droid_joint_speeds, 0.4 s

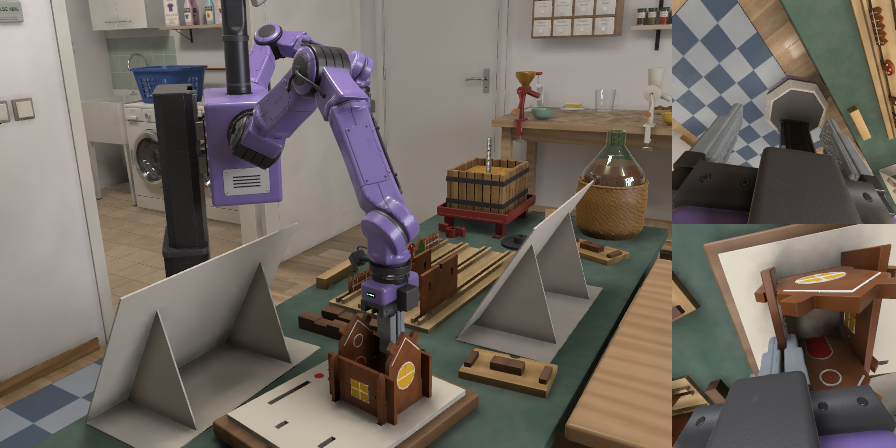R joints 151 43 -61 88 24 -48 -10, 253 -732 112, 0 0 -100, -82 -57 0, 8. L joints 154 46 41 122 -28 -87 77, 424 164 310, 0 -1 -100, -1 -100 1, 94. Torso joints 704. Camera -14 -1664 625, 18 94 -29, 98 -20 -4

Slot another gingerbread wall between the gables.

[-0.03, 0.03, 0.03, -0.03, -0.01, 0.01, 0.00, 0.91, -0.01, -0.01, 0.00, -0.01, 0.00, 0.00, 0.00, 0.00, 0.000]
